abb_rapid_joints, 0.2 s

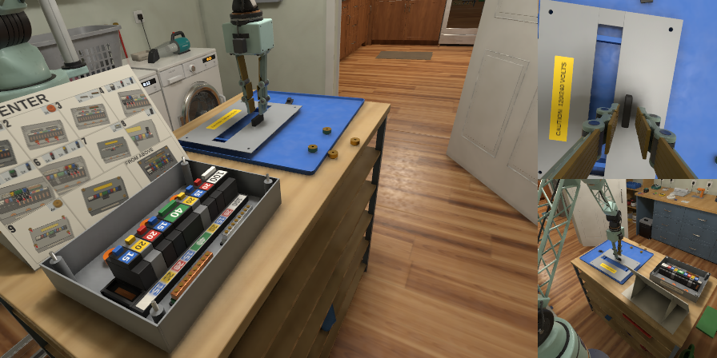R joints -22 46 101 0 33 109, 762 300 964, 0 0 -100, 100 5 0, 30. Torso joints 220. Base. Camera 1305 -487 1312, -46 69 -55, 86 51 -9
MoveAbsJ [-22.3,45.6,101.2,0.1,33.2,109.3], vmax, fine, tool0;
g_MoveTo 30.1;
Set_torso [220.3];
Set_base [0.0,0.0,0.0];

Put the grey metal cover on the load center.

MoveAbsJ [-22.1,46.3,101.4,0.2,32.3,109.1], vmax, fine, tool0;
